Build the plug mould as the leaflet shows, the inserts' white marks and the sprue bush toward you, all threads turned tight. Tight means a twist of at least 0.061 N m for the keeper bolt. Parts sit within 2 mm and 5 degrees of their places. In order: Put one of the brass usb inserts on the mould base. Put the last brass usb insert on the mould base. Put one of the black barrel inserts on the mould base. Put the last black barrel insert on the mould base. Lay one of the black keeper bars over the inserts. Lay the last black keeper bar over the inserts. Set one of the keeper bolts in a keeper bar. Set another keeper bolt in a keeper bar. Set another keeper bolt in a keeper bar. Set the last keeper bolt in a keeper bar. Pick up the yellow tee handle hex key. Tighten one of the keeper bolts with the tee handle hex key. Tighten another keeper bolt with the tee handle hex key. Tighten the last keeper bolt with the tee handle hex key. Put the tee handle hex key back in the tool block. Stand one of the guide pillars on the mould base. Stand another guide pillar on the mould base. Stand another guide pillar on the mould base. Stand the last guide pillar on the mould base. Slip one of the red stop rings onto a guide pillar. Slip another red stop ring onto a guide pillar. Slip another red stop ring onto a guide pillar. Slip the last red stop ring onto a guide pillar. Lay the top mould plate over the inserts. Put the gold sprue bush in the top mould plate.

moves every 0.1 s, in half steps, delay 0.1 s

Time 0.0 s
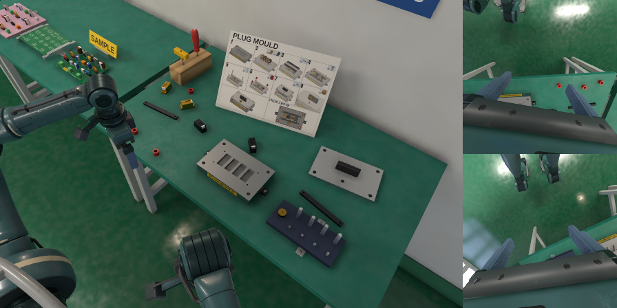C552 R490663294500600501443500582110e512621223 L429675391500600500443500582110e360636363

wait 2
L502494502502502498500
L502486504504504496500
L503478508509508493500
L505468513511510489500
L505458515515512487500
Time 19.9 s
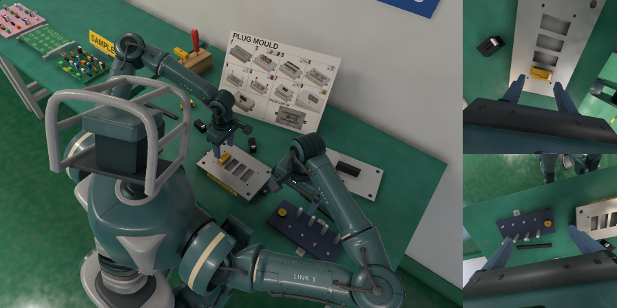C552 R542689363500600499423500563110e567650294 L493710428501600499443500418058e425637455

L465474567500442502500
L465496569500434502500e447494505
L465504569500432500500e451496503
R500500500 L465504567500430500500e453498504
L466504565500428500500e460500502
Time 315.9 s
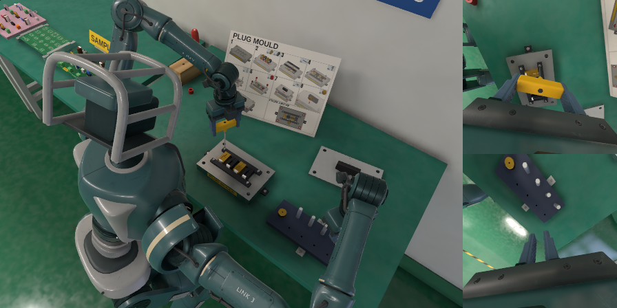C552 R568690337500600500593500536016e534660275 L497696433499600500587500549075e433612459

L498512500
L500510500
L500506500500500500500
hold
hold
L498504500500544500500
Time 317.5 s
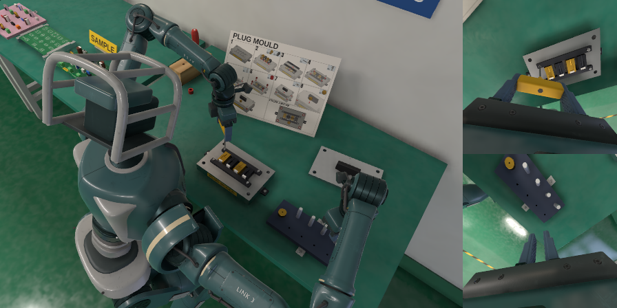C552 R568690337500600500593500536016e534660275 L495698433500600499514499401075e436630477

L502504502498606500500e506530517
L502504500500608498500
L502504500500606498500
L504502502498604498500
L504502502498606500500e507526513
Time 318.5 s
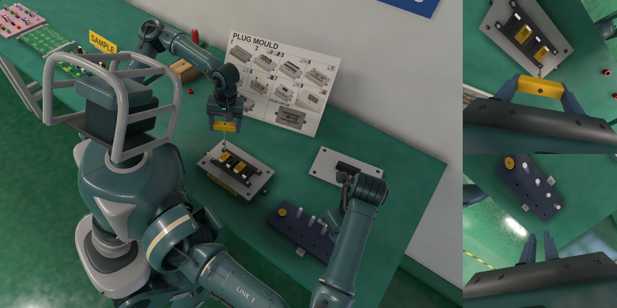C552 R568690337500600500593500536016e534660275 L496698434498600500405498530075e441644483

L504502496498606498500e508522505
L504502496498606498500
L502502496498606498500
L503502494498606498500
L503500494498604498500e508518503
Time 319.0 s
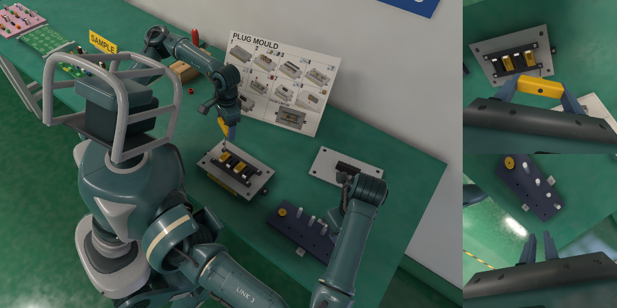C552 R568690337500600500593500536016e534660275 L497698434498600501474499597075e444651484

L503500494498608498500
L500498496498598498500
L500490496498562498500
L502482498498514498500
L502484498498458498500e492480497
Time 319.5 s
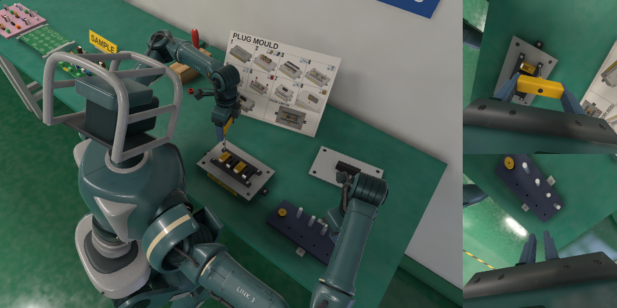C552 R568690337500600500593500536016e534660275 L497696433499600500538500592075e445653484

L500496502500416500500e490476497
L500498504498400502500
L500498504498396502500
L500500504498394502500e490476495
L498500502500396502500
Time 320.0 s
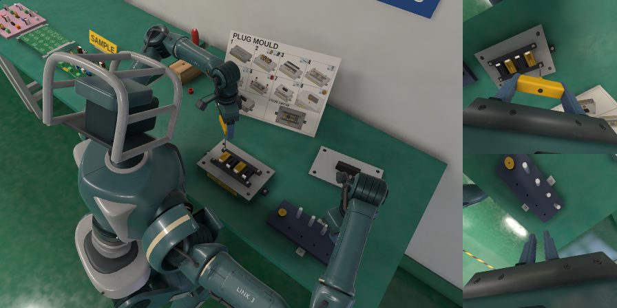C552 R568690337500600500593500536016e534660275 L497696434498600499450499587075e443647484

L498500502500396500500
L498500502500394500500
L498500502498394502500e486476495
L496500500498396502500
L496500500500394500500
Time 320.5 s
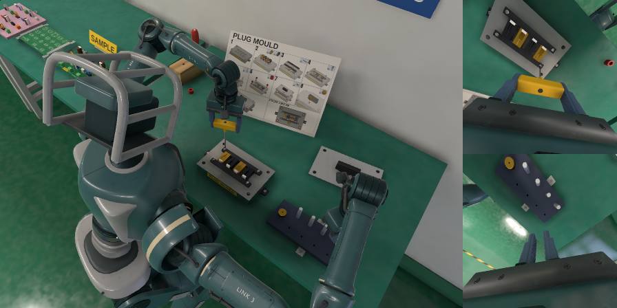C552 R568690337500600500593500536016e534660275 L496696434498600498400498505075e440642482

L498500500500396500500e487474493
L498500500498396502500
L496500498498394502500
L496500498500396500500e489470487
L498498498500396500500
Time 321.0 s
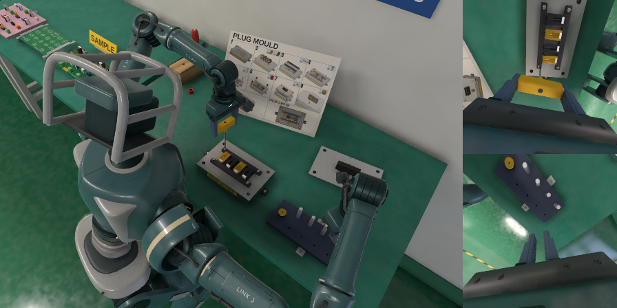C552 R568690337500600500593500536016e534660275 L495696434499600498443498418075e437635480

L498498498500394502500
L500500498500394502500e492468479
L500500498500394500500
L500500496500394500500
L500500498500396500500
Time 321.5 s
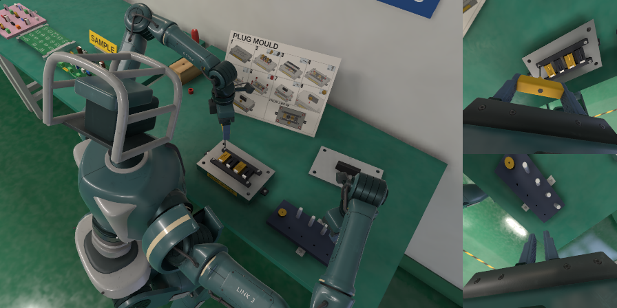C552 R568690337500600500593500536016e534660275 L495696433500600499539499408075e434626474

L500500498500396502500e493464469
L502500498500396502500
L502500498500396500500
L502500500500394500500
L502500500500396500500
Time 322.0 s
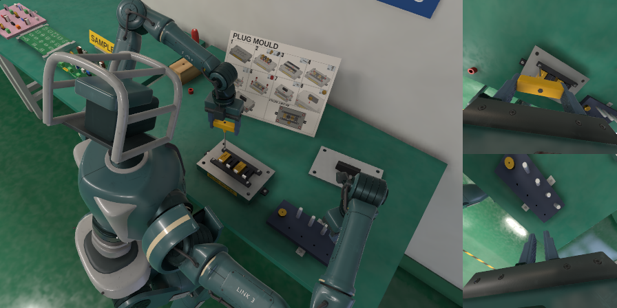C552 R568690337500600500593500536016e534660275 L496696433500600500599500484075e433617466

L504500500500394500500e500480474
L504500500500402500500
L502500500500440500500
hold
hold
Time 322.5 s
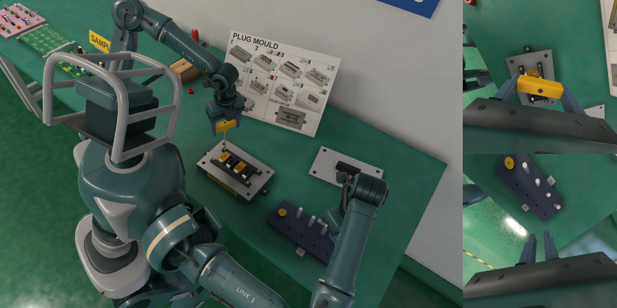C552 R568690337500600500593500536016e534660275 L497696432500600501587499549075e433613460

hold
L498500500500500502500
L498502500
L500506500498500500500
L500510500
L500510502
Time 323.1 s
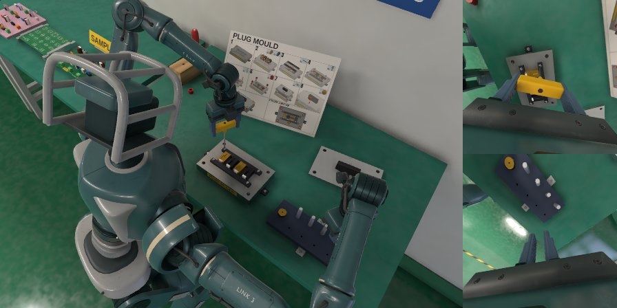C552 R568690337500600500593500536016e534660275 L497697432500600500587500549075e433613460

hold
hold
L498504498500544500500
L496504498500590500500
L496506500500606500500
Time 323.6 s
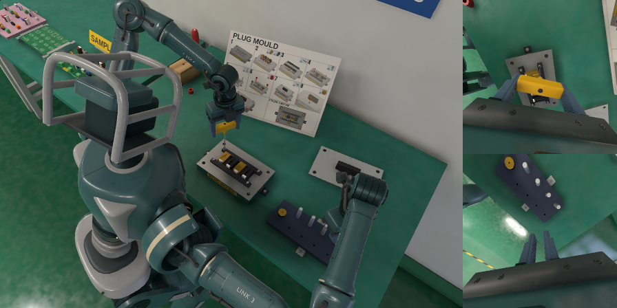C552 R568690337500600500593500536016e534660275 L496698432500600501596500528075e434616464

L498506500498606500500
L498506500498606500500
L498506500498606500500
L498506502498608500500e503534530
L498506502498606498500
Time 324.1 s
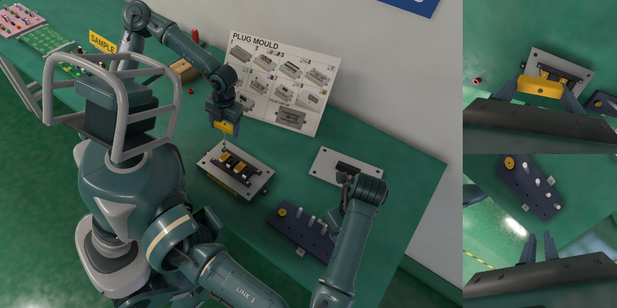C552 R568690337500600500593500536016e534660275 L496698433500600500575500434075e435626474

L498506502498606498500
L500504500498606500500
L502504500498606500500e508532519
L502504502498606500500
L502504502498606498500
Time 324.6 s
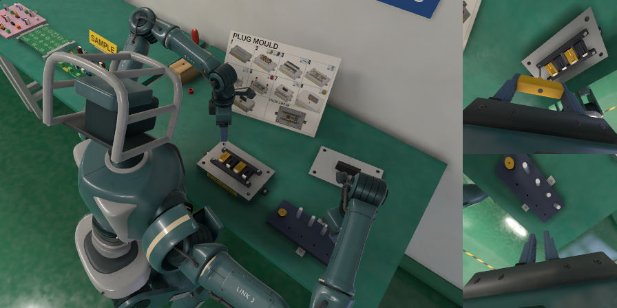C552 R568690337500600500593500536016e534660275 L495698434499600499484499401075e437634479

L502504500498606498500e506530517
L502504500498606498500
L504504500498606500500
L504504500498608500500e509526509
L504504498498608498500
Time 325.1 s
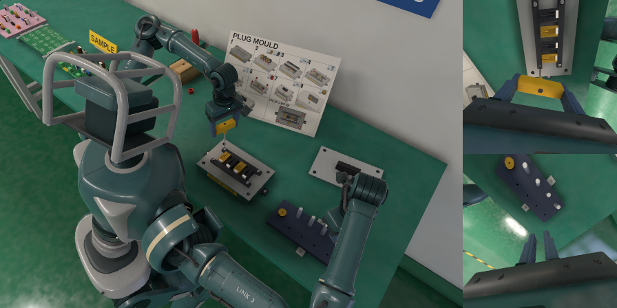C552 R568690337500600500593500536016e534660275 L496698434498600499408498461075e439641482

L504502498498606498500
L504502498498606500500
L504502496500606498500e510520505
L502502496500606498500
L502502496498606498500
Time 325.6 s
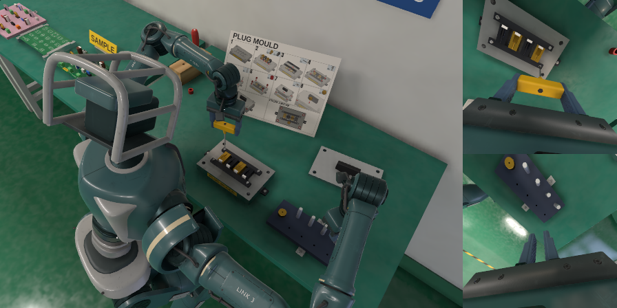C552 R568690337500600500593500536016e534660275 L496698434498600500418498557075e442648484

L502502496498608500500e508520505
L502502496498606498500
L503502494500604498500
L501502494500604498500
L500500496498598498500e504516502
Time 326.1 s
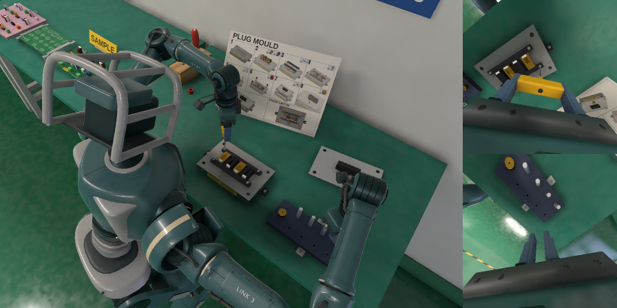C552 R568690337500600500593500536016e534660275 L497698433498600501505499600075e445653485

L500492498498560500500
L502484498498512500500
L502482498498458500500
L500492502500416500500
L500500504500398500500e490478497
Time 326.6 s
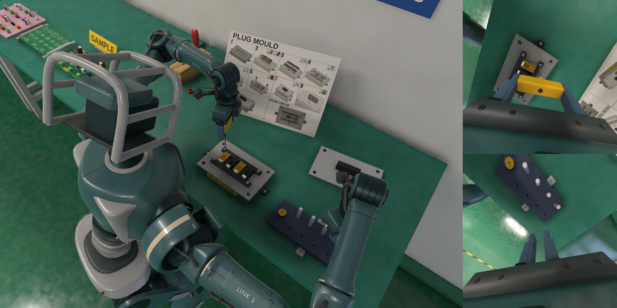C552 R568690337500600500593500536016e534660275 L497696433498600500519500598075e445652484

L500500504498396500500
L500500504498396502500
L498500504498394502500e490478495
L498500502500396502500
L498500502500394502500
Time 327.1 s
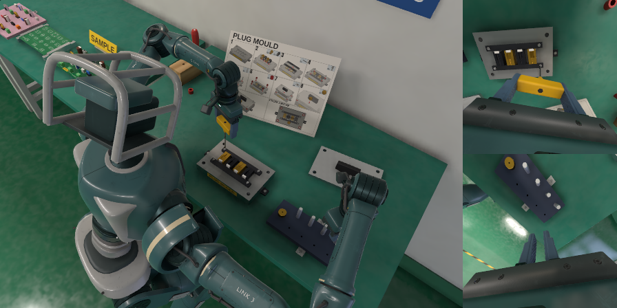C552 R568690337500600500593500536016e534660275 L497696434498600499427499568075e442646483

L498500500498396500500e488476495
L498498502500396500500
L496498500500394502500
L496500500498396502500e487476493
L496500500498396500500
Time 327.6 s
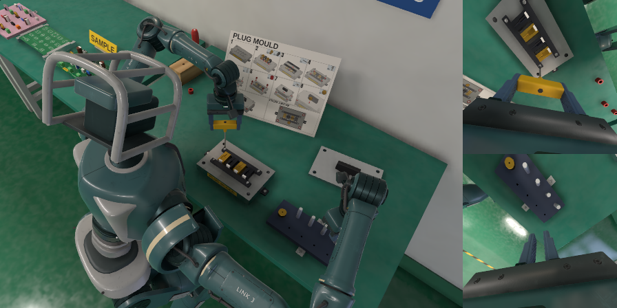C552 R568690337500600500593500536016e534660275 L496696434498600498403498475075e439640482

L496500498500394500500
L498500498500396502500
L498500498500394502500e489470485
L500500498500394500500
L498500496500394500500
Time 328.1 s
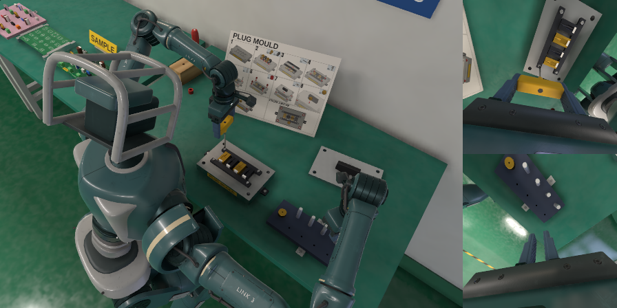C552 R568690337500600500593500536016e534660275 L495696434499600498470498405075e436633479

L498500498500394502500e492468479
L500500498500396502500
L502498496500396500500
L502500498500394500500e493464473
L500500498500396502500
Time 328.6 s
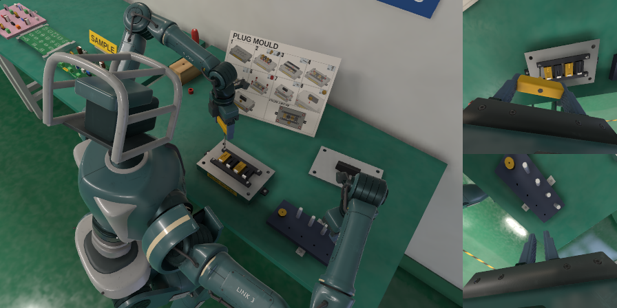C552 R568690337500600500593500536016e534660275 L496696433500600499565499424075e434624472

L502500498500396502500
L504500500500394500500
L502500500500394500500e494464461
L502500500500396500500
L502500500500402500500
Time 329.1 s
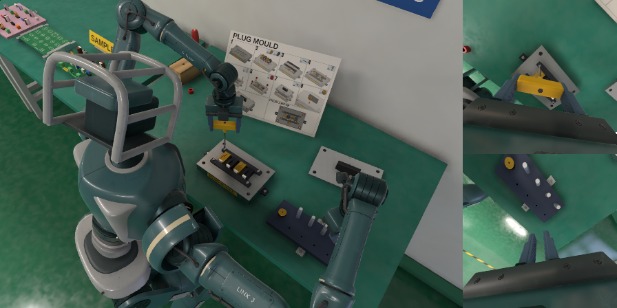C552 R568690337500600500593500536016e534660275 L496696433500600500599500514075e433614462

L502500500500440500500
L500498500500480500500
hold
L500500502500500500500
hold
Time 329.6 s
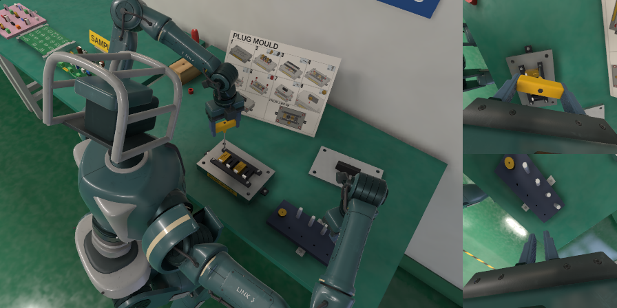C552 R568690337500600500593500536016e534660275 L496696433500600500587500549075e433612459

hold
L500502500
L500508498
L500512500
L500508500
L500504500
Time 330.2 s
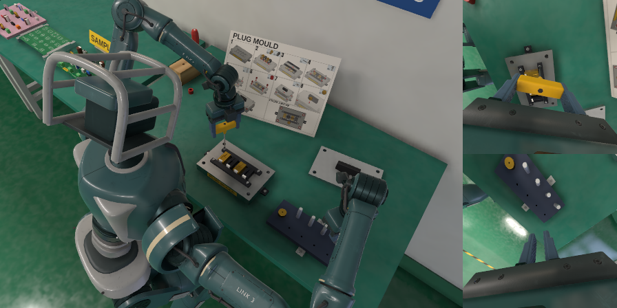C552 R568690337500600500593500536016e534660275 L496698433500600500587500549075e433612459

hold
L500504500
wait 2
L498504500500544500500
L498504498500590500500
L498506500498608500500
L498506500498610500500
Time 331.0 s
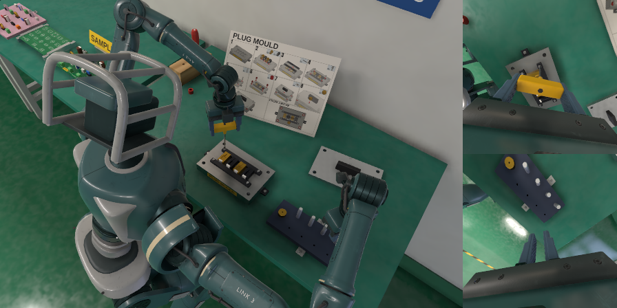C552 R568690337500600500593500536016e534660275 L496698432500600501600500507075e434617466

L496506500498608500500e503534536
L498504500498608500500
L498504500498608500500
L498504502498610498500
L498504502498610498500e503536528
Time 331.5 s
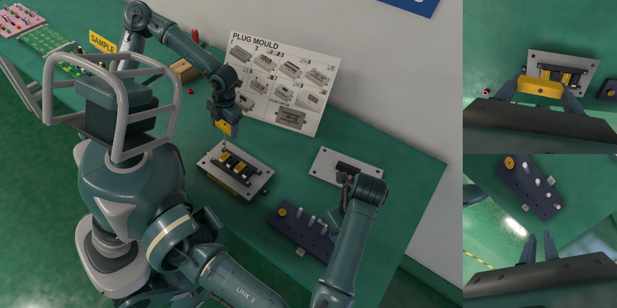C552 R568690337500600500593500536016e534660275 L496698433500600500558500419075e435627475

L500504502498608500500
L502504502498610500500
L502504502498610498500e506532519
L502502500498608498500
L502502500498600498500
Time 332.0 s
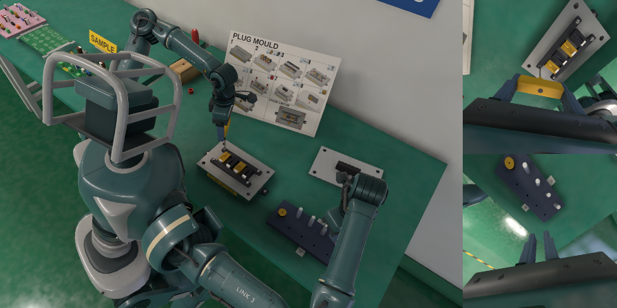C552 R568690337500600500593500536016e534660275 L495698434499600499460498408075e437635480

L502502500498564498500
hold
L502502498498504500500
hold
hold
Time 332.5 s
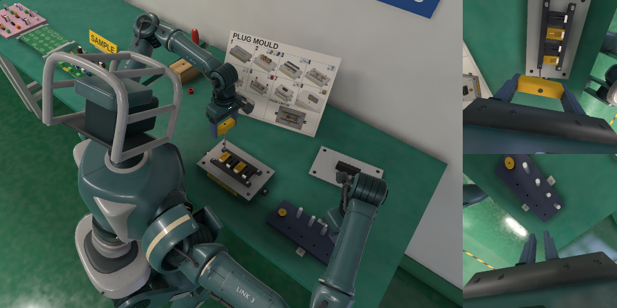C552 R568690337500600500593500536016e534660275 L496698434498600499429498430075e438638481

L500504498
L500506498
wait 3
L500512498
L500518498
L500524498
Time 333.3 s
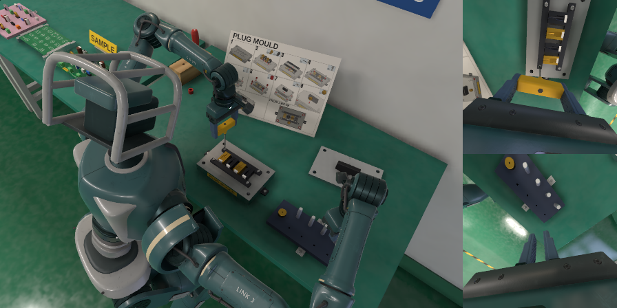C552 R568690337500600500593500536016e534660275 L495698434499600499429498430075e438638481

L502528498498504500500
L502528500498522500500
L500528502498542502500e505516507
L500528502498552502500e505518507
L500528502500552500500
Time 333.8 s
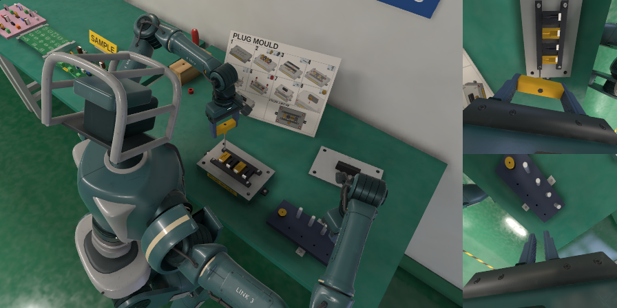C552 R568690337500600500593500536016e534660275 L496698434499600498416498446075e438639482

L500528502500552500500
L502528502500554502500
L502528502500554502500
L502528502500554500500
L502528502500554500500e505518507
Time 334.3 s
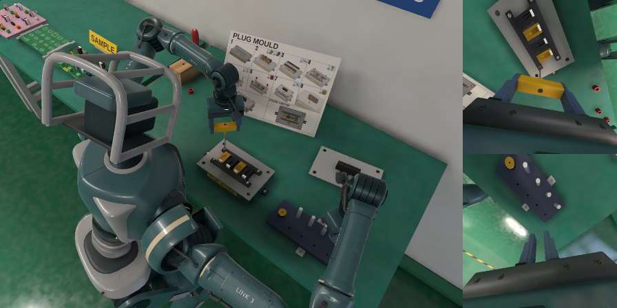C552 R568690337500600500593500536016e534660275 L496698434498600498400498493075e440643483

L502528502500554500500e506516505
L502528502500552500500
L502528500500552500500
L502528500500554498500
L502528500500554498500
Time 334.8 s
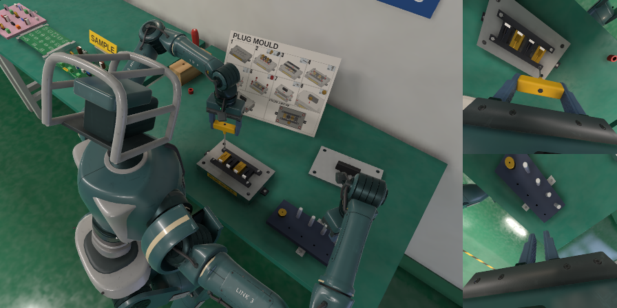C552 R568690337500600500593500536016e534660275 L496698434497600498409498542075e441646484

L504528502498552500500
L504528500498552500500e506518505
L502528500500554498500e504516504
L502528500500554498500e504518504
L504528500498554498500
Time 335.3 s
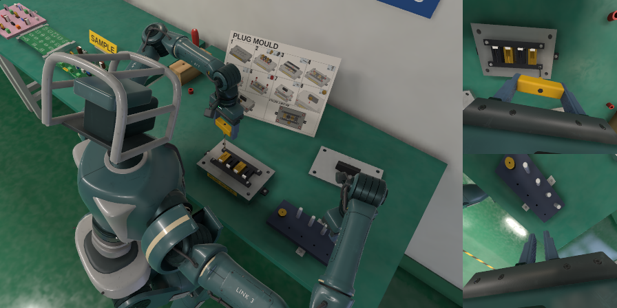C552 R568690337500600500593500536016e534660275 L496699434497600499440499580075e443648484

L504526500498554498500
L502526498498554498500
L502526498498552498500
L502526498498554500500
L502526498498554500500e504516504
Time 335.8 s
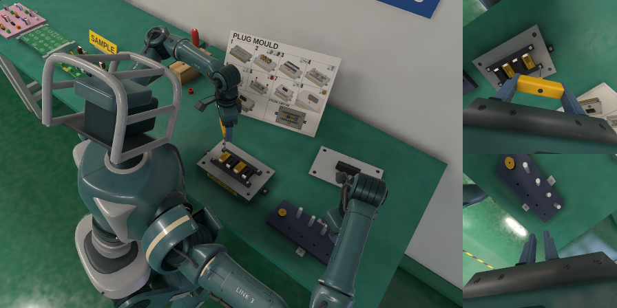C552 R568690337500600500593500536016e534660275 L497699434497600500487500599075e444651484

L502526498498552500500
L500526498498552498500
L500526500498554500500
L500526500498550500500
L500526500498530500500
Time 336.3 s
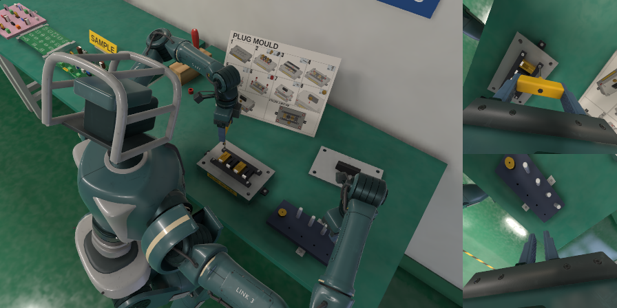C552 R568690337500600500593500536016e534660275 L497699433497600501536500593075e445653485

hold
hold
L500508500
L500494502498494502500
L500490502498454502500e494482497
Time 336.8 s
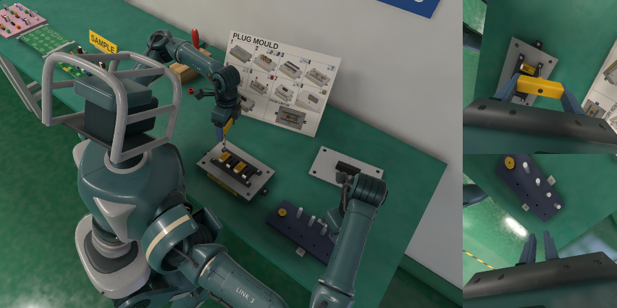C552 R568690337500600500593500536016e534660275 L497699433497600500543501590075e445654485

L500492502500408500500e490474497
L500496502502390500500e490476497
L500498502500388502500
L500498502498388502500e488478497
L500500502500388500500
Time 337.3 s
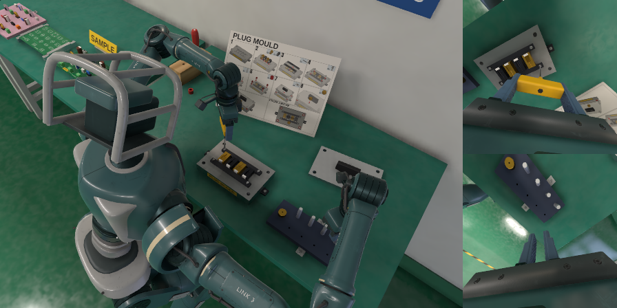C552 R568690337500600500593500536016e534660275 L497697434497600499456500590075e442647484

L498500502500386500500
L498500502500384502500e486474495
L498500502500384502500
L498500500500388502500
L498498500500386500500e487472491
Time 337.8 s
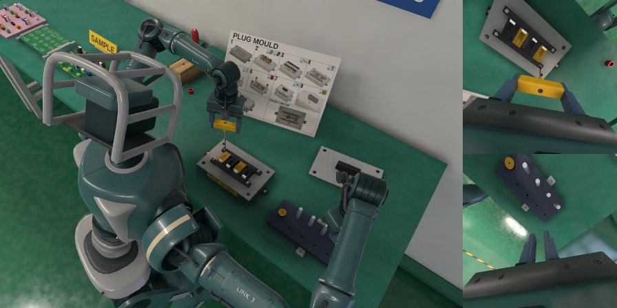C552 R568690337500600500593500536016e534660275 L496697434498600498400498502075e439641482

L496498500500386500500
L496500498500388500500e487468487
L498502498500388502500
L500500498500386502500
L500498498500386500500e490466481
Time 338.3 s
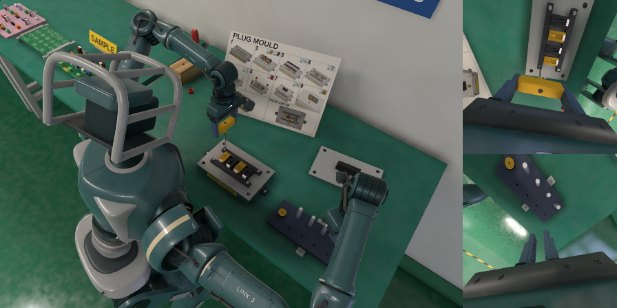C552 R568690337500600500593500536016e534660275 L496697434499600498452498412075e436633478

L498498500500388500500
L498500498500386502500
L500500498500386502500e493464471
L502498498500386500500
L500498498500384500500
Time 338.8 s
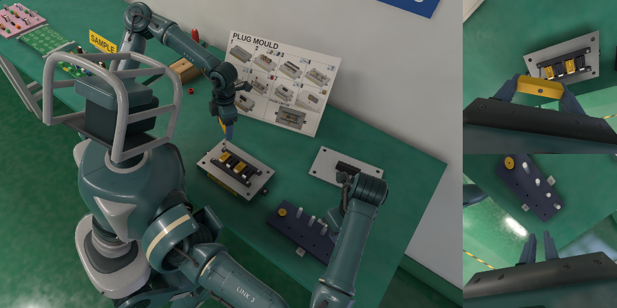C552 R568690337500600500593500536016e534660275 L496696433500600499555499416075e434623471

L500500498500384502500e496462461
L502500498500386502500
L504500500502388500500e499474468
L502500500502388500500e500482476
L502500500500394500500
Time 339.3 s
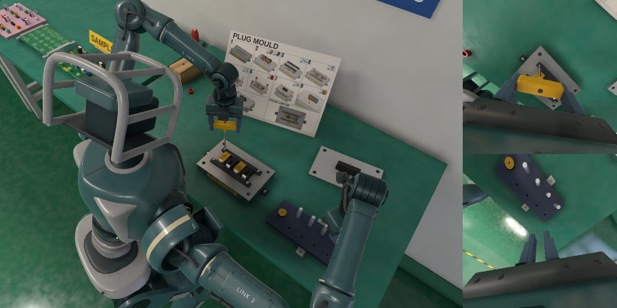C552 R568690337500600500593500536016e534660275 L496696433499600501599500510075e433615462

L500498500500434500500
L500498500500478500500
hold
L500502500500500502500
hold
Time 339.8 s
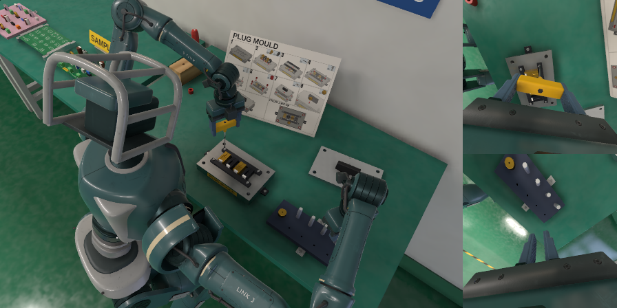C552 R568690337500600500593500536016e534660275 L497696433499600501587501549075e433613459

L500500500500500500500
L500500500498500498500
L498502498
L498508498
L500512500
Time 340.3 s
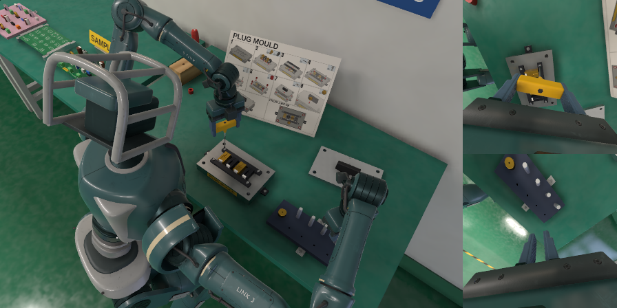C552 R568690337500600500593500536016e534660275 L496697433499600500587501549075e433613460

L500510500
hold
hold
L500514500
L500518500
L500524502
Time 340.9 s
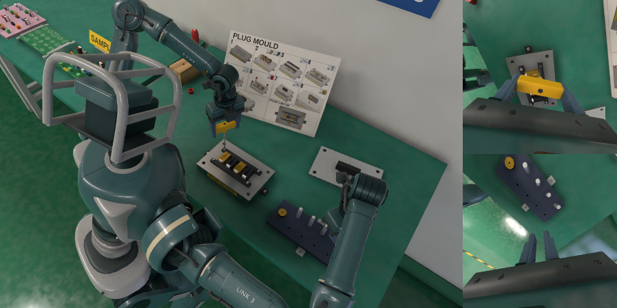C552 R568690337500600500593500536016e534660275 L496697432499600500587500549075e434613459

L500528502498504500500
L500528502498522500500
L500528502498542500500
L500528502498550500500
L500528502498552500500
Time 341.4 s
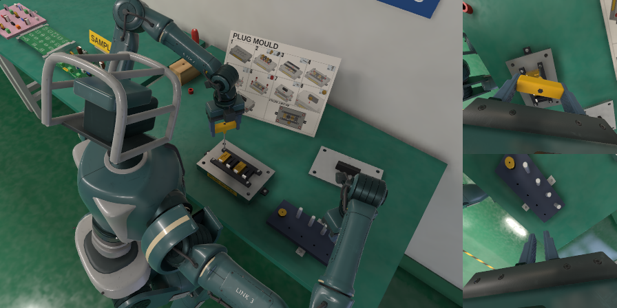C552 R568690337500600500593500536016e534660275 L496697432499600500595501530075e434615463

R502502502 L502502502500482500500
hold
hold
hold
hold
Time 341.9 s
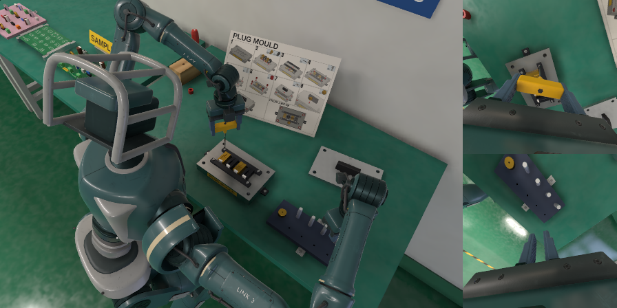C552 R568690337500600500593500536016e534660275 L497697433500600500594500533075e434615462

R492508521500500500508 L500480500
R481518546 L497458508500502500500
R471530574 L487446535500508500500e463512533
R465538593 L474450566500512500500e447526553
R460542603 L463470591500518500500e437544568
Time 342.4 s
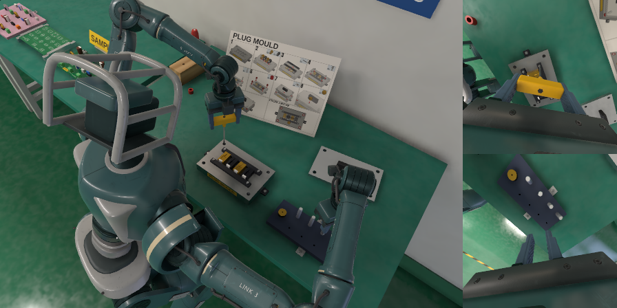C552 R564695349500600500593500536024e539657283 L494688438499600500595501530075e426617468

R460544599 L456488604502524500500e433554570
R469550575 L455498608502528500500e432552558
R481554548 L458500606502530500500e434546542
R492548525 L458500606502532500500e438560542
R495536510 L456498606502534500500e444564539
